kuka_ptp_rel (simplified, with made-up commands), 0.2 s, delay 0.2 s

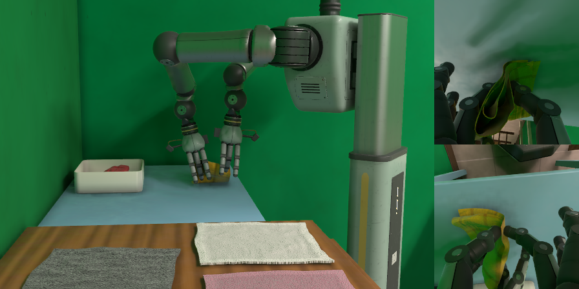R joints 91 3 -107 110 -70 -12 67, 383 65 66, 10 8 -99, -63 78 1, 0, tips 0 -16 145, 23 77 145, 0 2 146, -23 77 145. L joints 92 20 -117 91 -64 15 -70, 477 85 34, -22 -9 -97, 63 -77 -8, 0, tips 0 10 146, 23 -78 145, 0 -8 149, -23 -78 145. Torso joints 718. Base. Camera -614 1600 425, 55 -82 -15, -83 -56 0

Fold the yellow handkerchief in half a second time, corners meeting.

R: PTP_REL {A1 -2.12, A2 -2.41, A3 -1.01, A4 -2.02, A5 0.43, A6 -1.64, A7 0.41}
R: GRIP(0.0)
L: PTP_REL {A1 0.08, A2 -0.68, A3 -0.81, A4 0.41, A5 -1.46, A6 -0.36, A7 0.66}
